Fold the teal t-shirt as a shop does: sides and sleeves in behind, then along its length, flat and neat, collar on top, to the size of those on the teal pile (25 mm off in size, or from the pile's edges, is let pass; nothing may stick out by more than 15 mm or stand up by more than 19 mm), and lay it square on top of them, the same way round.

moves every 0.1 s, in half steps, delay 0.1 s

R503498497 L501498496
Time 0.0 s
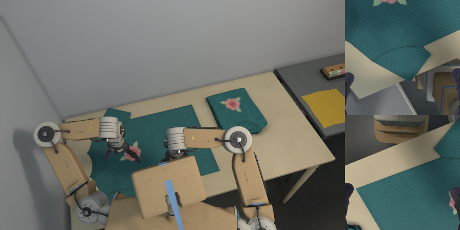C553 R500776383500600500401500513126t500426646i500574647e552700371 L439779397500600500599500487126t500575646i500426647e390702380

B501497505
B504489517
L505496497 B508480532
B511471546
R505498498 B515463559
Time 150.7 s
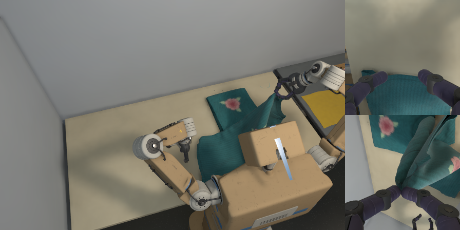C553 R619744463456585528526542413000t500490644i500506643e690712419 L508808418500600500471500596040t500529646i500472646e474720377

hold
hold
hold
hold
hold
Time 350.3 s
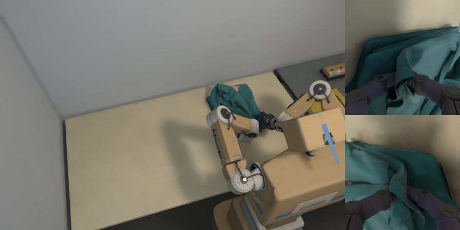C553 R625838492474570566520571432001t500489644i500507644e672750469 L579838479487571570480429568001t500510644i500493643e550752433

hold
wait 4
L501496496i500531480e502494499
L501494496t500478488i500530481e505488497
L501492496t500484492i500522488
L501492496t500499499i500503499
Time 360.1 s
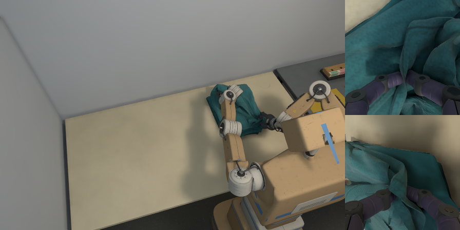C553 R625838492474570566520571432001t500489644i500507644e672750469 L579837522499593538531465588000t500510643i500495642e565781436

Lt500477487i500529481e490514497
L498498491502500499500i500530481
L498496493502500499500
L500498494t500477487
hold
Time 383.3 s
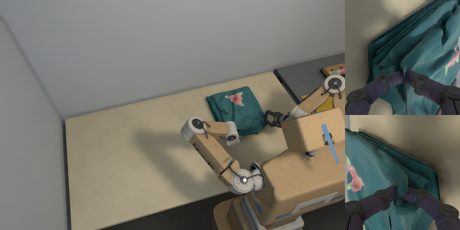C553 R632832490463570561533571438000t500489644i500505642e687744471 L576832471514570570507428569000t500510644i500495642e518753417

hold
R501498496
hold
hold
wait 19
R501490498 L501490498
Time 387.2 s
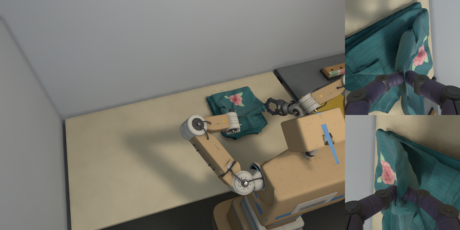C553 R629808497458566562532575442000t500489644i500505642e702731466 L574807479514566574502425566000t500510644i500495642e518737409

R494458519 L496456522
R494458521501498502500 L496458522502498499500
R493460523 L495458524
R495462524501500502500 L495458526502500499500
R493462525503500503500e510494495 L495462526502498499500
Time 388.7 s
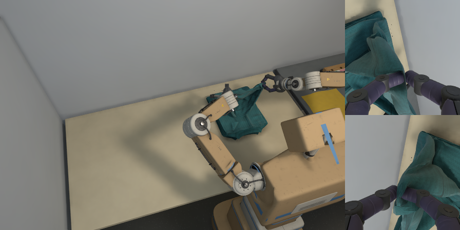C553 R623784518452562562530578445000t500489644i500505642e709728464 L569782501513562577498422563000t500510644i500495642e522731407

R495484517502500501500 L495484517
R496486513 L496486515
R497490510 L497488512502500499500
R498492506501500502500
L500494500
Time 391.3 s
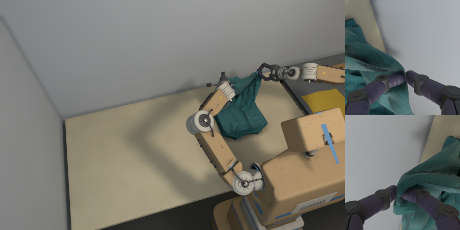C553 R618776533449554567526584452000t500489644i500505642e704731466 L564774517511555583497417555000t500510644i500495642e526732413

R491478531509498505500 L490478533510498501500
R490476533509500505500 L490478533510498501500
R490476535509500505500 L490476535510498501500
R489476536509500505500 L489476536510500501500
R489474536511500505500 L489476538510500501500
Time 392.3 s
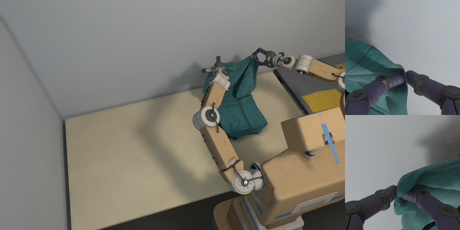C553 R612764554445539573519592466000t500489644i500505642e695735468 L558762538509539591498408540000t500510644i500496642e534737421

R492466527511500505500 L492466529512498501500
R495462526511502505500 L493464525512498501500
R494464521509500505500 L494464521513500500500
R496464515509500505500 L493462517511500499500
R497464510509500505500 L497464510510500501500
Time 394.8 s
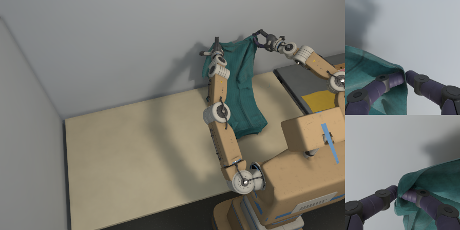C553 R609741564442522578511597480000t500489644i500505642e687734467 L555739548508522597499403523000t500510644i500496642e544735425

E500476
E500447
E500420
E500412
E500427
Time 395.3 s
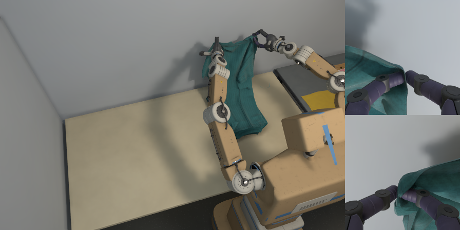C553 R609741564442522578511597480000t500489644i500505642e687734467 L555739548508522597499403523000t500510644i500496642e544735425

hold
hold
hold
hold
hold
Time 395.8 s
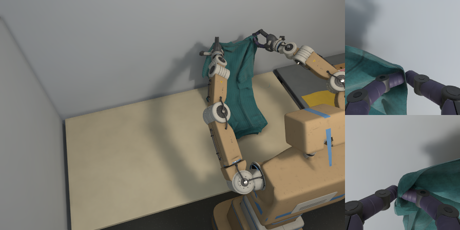C553 R609741564442522578511597480000t500489644i500505642e687734467 L555739548508522597499403523000t500510644i500496642e544735425

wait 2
R501500496 L501502498
R500504500 L500504500
R501506504 L499506502
R499508504 L499508502
R499510504 L499510504
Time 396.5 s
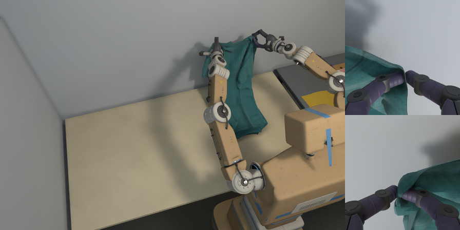C553 R609743565442522578511597480000t500489644i500505642e686736467 L555740550508523597499403523000t500510644i500496642e545737426

R499512504 L499512504
R499514504 L497514503
R499514504 L499516504
R501516502 L499518502
R502518501 L501520498
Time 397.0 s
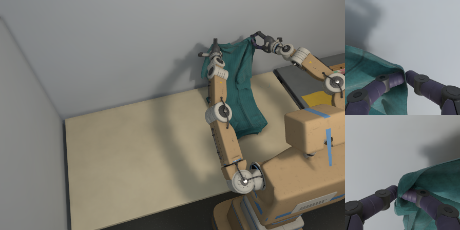C553 R608747567442522578511597480000t500489644i500505642e685739468 L554745552509523597499403523000t500510644i500496642e547740428

R501520498500500500500 L499520496
R501524496498500499500 L500524494500500500500
R501528496 L500528494498500499500
R501528496496500499500 L500528494496500499500
R502524494497500497500 L502524494496500501500
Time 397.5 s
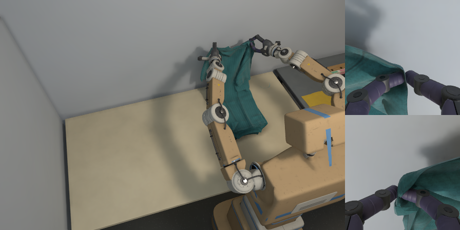C553 R608755568442524578511597478000t500489644i500505642e686742470 L554752553508524597498403524000t500510644i500496642e543743428

R502520492497500497500 L502520492496500501500
R503516488495500496500 L506516487494500500500
R505510483495500496500 L508512481492500500500
R504506472494500498500 L510508472492500500500
R506506464492500498500 L515506465492500500500
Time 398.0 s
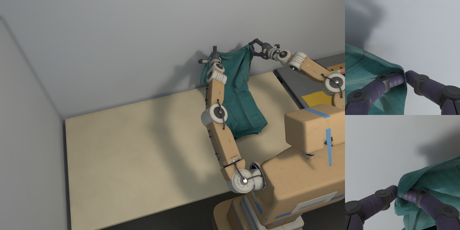C553 R608759565443529577514596474000t500489644i500505642e688741470 L555757550508530595498405530000t500510644i500496642e541742427

R506504458493500496500 L518504461492500500500e489480486
R506506458493500496500e510480493 L518506461492500500500e490482485
R504506459491500495500e507482492 L517506463492500500500e491488487
R502504463491500495500e504488495 L516504467492500500500e496490493
R502506465493500496500 L515504469492500498500e498490493
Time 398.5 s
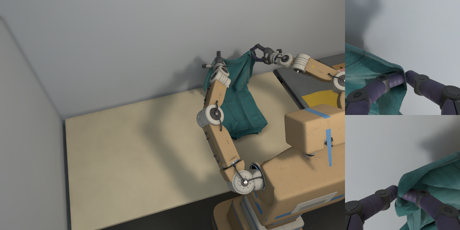C553 R609762555444537574518593467000t500489644i500505642e693735468 L560760541508537593498407537000t500510644i500496642e536736422

R501504467492500498500 L517504472492500498500
R501504469490500497500 L518506474490500497500
R500502471492500498500 L516504475490500497500
R500504471492500498500 L516504475492500498500
R500504471492500498500 L516502475494498498500
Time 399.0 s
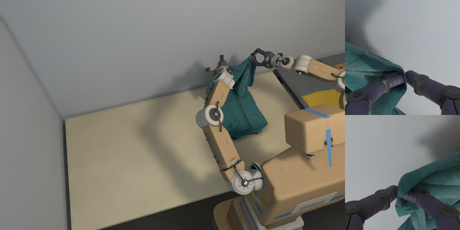C553 R609764547445543572519590461000t500489644i500505642e695732467 L564762534509543590495410543000t500510644i500496642e536733419

R498502472492500498500 L515502477492498498500
R497502474494500498500 L517502478492500500500
R499502477494500498500 L516502482494500498500
R499502477494500498500 L514502481494500498500
R498500479494500498500 L511502482494500498500
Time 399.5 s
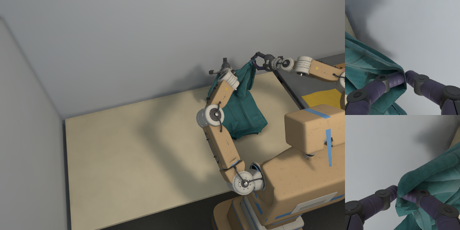C553 R608765541446548569521587456000t500489644i500505642e695731465 L568763529509548587494413549000t500510644i500496642e536731418

R497500480494500498500 L511500484494498498500
R499502483 L512500487
R500500485496500499500 L510500488496500499500
R500498487 L507498490
R499498489498500499500 L507498492498500499500
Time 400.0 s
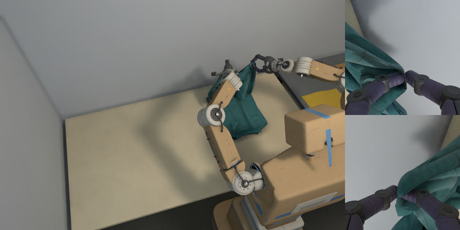C553 R608766537446551567522585452000t500489644i500505642e695730465 L570764527509551585492415552000t500510644i500496642e537730418

R500498492 L504498493
hold
hold
hold
hold
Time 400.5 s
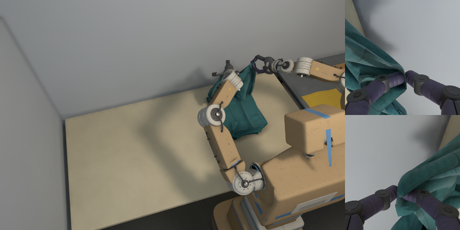C553 R608766536447552567522585452000t500489644i500505642e695729465 L571764526509552585492415552000t500510644i500496642e537730418

hold
R501496498
hold
hold
hold
hold
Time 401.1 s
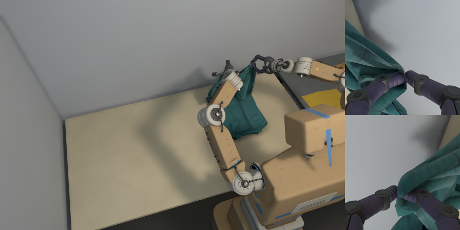C553 R608766536447552567522585452000t500489644i500505642e695729465 L571764526509552585492415552000t500510644i500496642e537730418

hold
hold
hold
hold
hold
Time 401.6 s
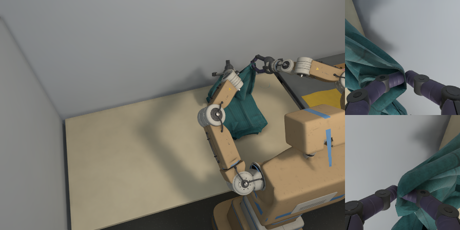C553 R608766536447552567522585452000t500489644i500505642e695729465 L571764526509552585492415552000t500510644i500496642e537730418

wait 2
R500496500496504505500 L501496498499496496500
R498496501493508508500 L500496500499492489500
R498494501492510512500 L499496502498492485500
R498494499492510514500 L499494502499492483500
R499494502490510514500 L499494502501490484500
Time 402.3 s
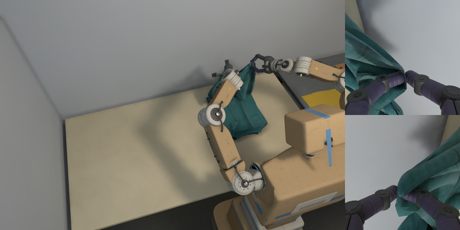C553 R607766537447551568511583446000t500489644i500505642e694730465 L571764527509552585480417552000t500510644i500496642e537731419

R501494502490510514500 L499496502501488484500
R499494502489510516500 L499496502499488481500
R499494502489512516500 L501494502500488479500
R499492504489512518500 L499494504500488479500
R497492503488512519500 L499496504498488479500
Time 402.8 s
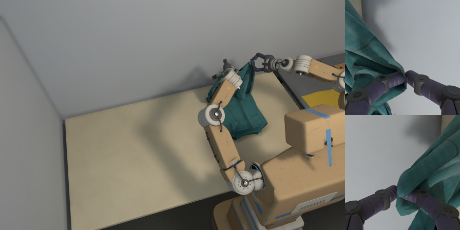C553 R607765539446551568493577437000t500489644i500505642e693732466 L570763529509550586460423549000t500510644i500496642e537733420

R499494504488514519500 L499496504498488479500
R499494502488514519500 L499494502500486477500
R499494502486514519500 L499494502500486477500
R499492504486514519500 L499496504499486477500
R497494503486514521500 L501496504499486475500
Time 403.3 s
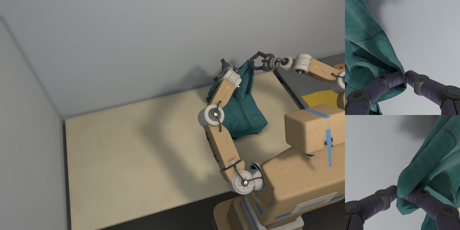C553 R606764541446550568472566430000t500489644i500505642e692734467 L570762530509550586439434544000t500510644i500496642e538735422

R497494503486514521500 L501494504500484473500
R499494502486516521500e489504501 L499494504500484473500
R499492502486516521500 L499496502499486475500
R499492502485514523500 L499496502499486475500
R499496504485514523500 L499496502498486472500
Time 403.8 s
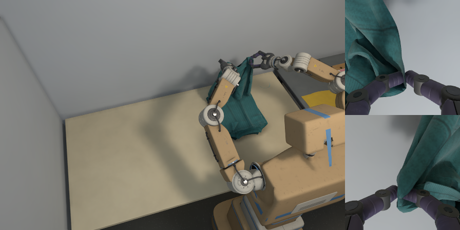C553 R605763542446549569450547427000t500489644i500505642e691736468 L570762532508548587419453534000t500510644i500496642e538738423

R499496504486514521500 L501496502498486472500
R498494501485514523500 L501496502499486475500
R499494502485516523500 L499494504499486475500
R499494502485516523500 L499494502498486472500
R498494501484514520500 L499496502498484472500
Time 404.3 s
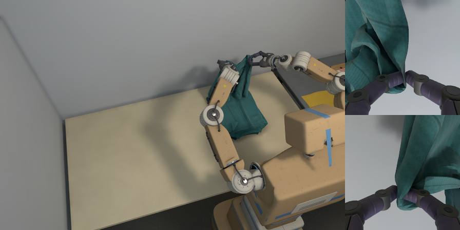C553 R605762544446547569432524430000t500489644i500505642e690738469 L569761534509548587406476523000t500510644i500496642e539740425

R498496501486512521500 L499496502499486475500
R499494502486514521500 L499496502499486475500
R499494502486514521500 L499496502499486475500
R498494501486514521500 L501496502499486477500
R499496502486512519500 L501496502499488477500
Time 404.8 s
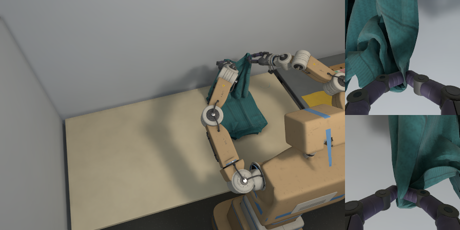C553 R604761545445547569421500438000t500489644i500505642e688740470 L569761536509547588400500510000t500510644i500496642e540742426

R500496500488512519500 L502496501499488477500
R500496500488512519500 L500496500500488477500
R500496500487512517500 L500496500500488479500
R500496500487512515500 L500496500499488481500
R498496499489510516500 L500496500499490481500
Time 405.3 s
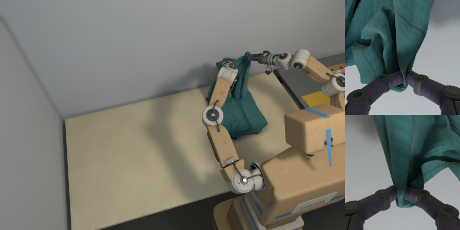C553 R603761547446547570417480449000t500489644i500505642e687742470 L569761537508546588402520499000t500509644i500496642e541744427

R498496499491510516500 L500496500499490481500
R500496500492510514500 L500498500499490481500
R501496498490510514500 L501498498499490483500
R499496498490508514500 L501498498498492485500
R501496498492506512500 L501496498500494487500
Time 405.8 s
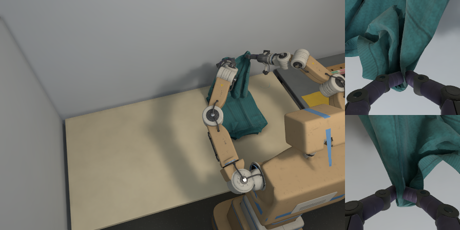C553 R603760547445546570416464459000t500489644i500505642e686743471 L569761538508546588407536490000t500509644i500496642e542745428

R502498499496504507500 L503496497500496492500
L501498496
L501498496
hold
hold
hold
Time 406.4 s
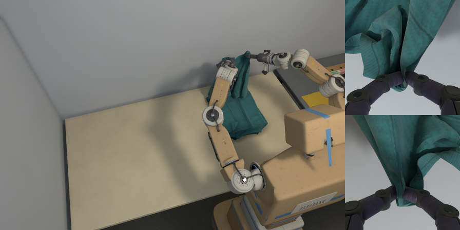C553 R603761548445546570417461461000t500489644i500505642e686744471 L569761538508546589409539488000t500509644i500496642e542745428

hold
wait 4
R501496498503498497500
R500496500507496492500 L501498498
R499496502510494488500
R499498504512492487500 L498498499502500501500
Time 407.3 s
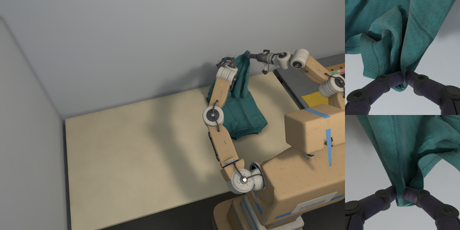C553 R603760548446546571416467457000t500489644i500505642e685743470 L569761538508546589409539488000t500509644i500496642e542745428

R498498506515490486500 L498498499
R498496506515490486500 L500498500502500499500
R498496506515490484500 L500498500502500499500
R500498506516490482500 L500498500504500501500
R500496506518488482500 L500498500e506496502
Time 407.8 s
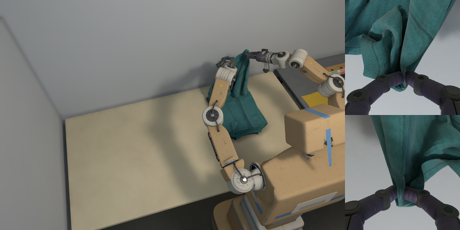C553 R602760551446544572417486446000t500489644i500505642e683743470 L569761539508544590409539489000t500509644i500496642e541746429

R500496508518488482500 L500498500502500501500
R500496508518488480500 L500498500502500499500
R498496506518488480500 L498500501502500499500
R498496506518490482500 L499498502504500501500
R500496508516490482500 L500498500
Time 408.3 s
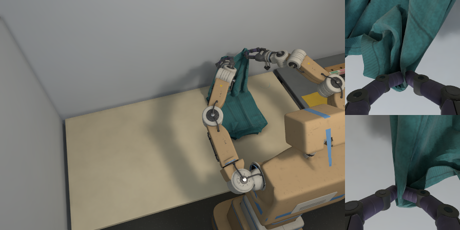C553 R601760554445542573424511436000t500489644i500505642e682742469 L568761541508542591409539490000t500509644i500496642e541746428

R500496506515490484500 L500498500502500501500
R501496504515490486500 L500498500
R501498504515490486500 L502498501502500501500
R501498504512492487500
R499496502510494488500 L499498498502500499500
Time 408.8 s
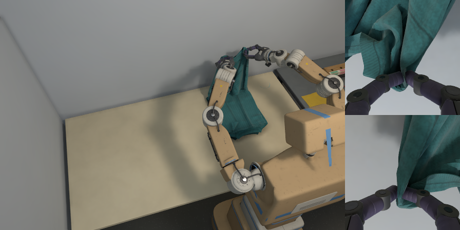C553 R600760557444540573433530432000t500489644i500505642e680742468 L568761542508541591408539490000t500509644i500496642e541747429

R500496500509494490500 L499498498
R501498498
hold
hold
hold
hold
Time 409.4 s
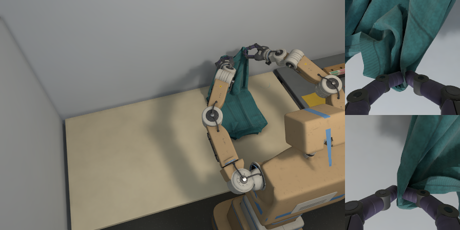C553 R600759558444540573436535432000t500489644i500505642e679742468 L568761542508540591409540491000t500509644i500496642e541747429

hold
R504498495
R504498493 L500496494
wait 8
R498510493 L501510498
R494520492 L500524500
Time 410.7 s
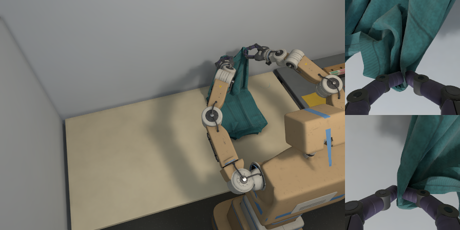C553 R600760557444540573436535432000t500489644i500505642e679742468 L568761542508540591409540491000t500509644i500496642e540748429

R492524491499502502500 L500530500
R492526491499502504500 L501530498
R495526490497502503500 L502528494499500502500
R498528487e499510504 L503530490
R503526484498500499500 L503530484497502503500
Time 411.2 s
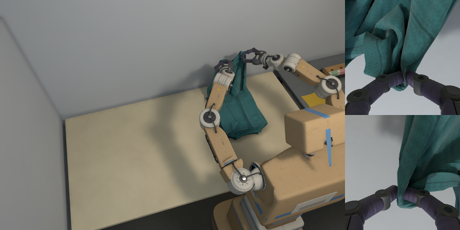C553 R598767556445540573434533432000t500489644i500505642e681745470 L568770542508540591408539491000t500509644i500496642e537753429

R506526481 L502534478495502503500
R509528476496500499500 L505532474496502505500
R511528470494500498500 L507530471496504507500
R511526470 L508528467495506509500
R511526470497498497500 L506528464495506509500
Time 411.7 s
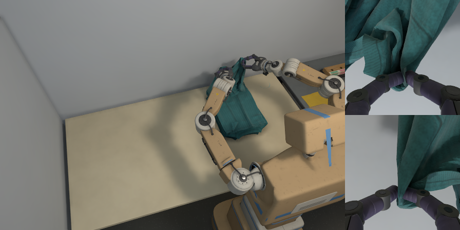C553 R599775551445542572434532431000t500489644i500505642e687747472 L569779536508544590406534492000t500509644i500496642e532757427

R510528467495498494500 L507526462495506509500
R511528468495500494500 L508528459495506511500
R512526466497500495500 L510528459494506513500
R515528465497500495500 L510528459494508513500
R515528465497500495500 L508528459496512515500
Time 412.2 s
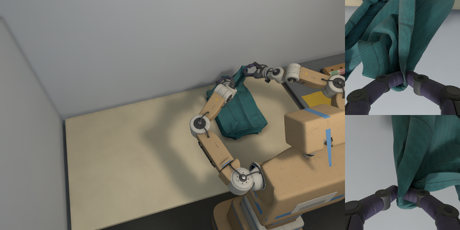C553 R602784542447547571436532430000t500489644i500505642e693748473 L571787526508548587403524496000t500509644i500496642e527759424

R515528465497498495500 L507530456496514520500e484496491
R515528463498498493500 L507528454496514522500e486494490
R517528463498498491500 L509528455496514522500
R515526463499496489500 L507530456496514522500
R517528463501496490500 L506530458496514522500
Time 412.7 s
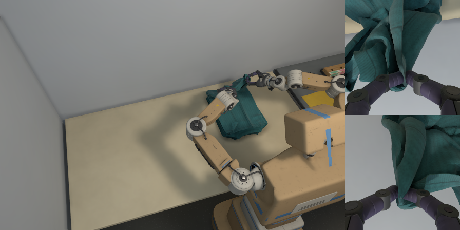C553 R606792533449551569439535429000t500489644i500505642e697749474 L573796515509553584400505508000t500509644i500496642e522759421

R519528462500496492500 L507530456496516522500
R519528462498496491500e508500500 L509530457496516522500
R517528463499496489500e504498499 L506530458498516522500
R517528463501496488500e502502501 L504528459498516522500
R517528463501494488500e504504501 L504528459496516522500
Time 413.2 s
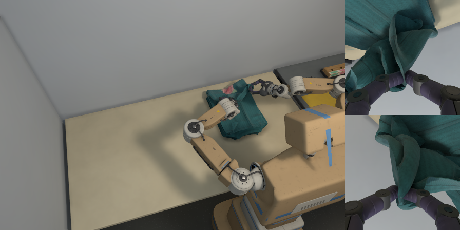C553 R611801523451555567445541427000t500489644i500505642e700749474 L574805504510557582404485522000t500509644i500496642e519760419

R519530462501494488500e504504501 L505528460496518522500
R520528466501494488500 L505526462498518522500
R520528466501494488500 L505528462498516522500
R518528466501494488500 L504526464498516520500
R518528466501494488500 L504524466498518520500
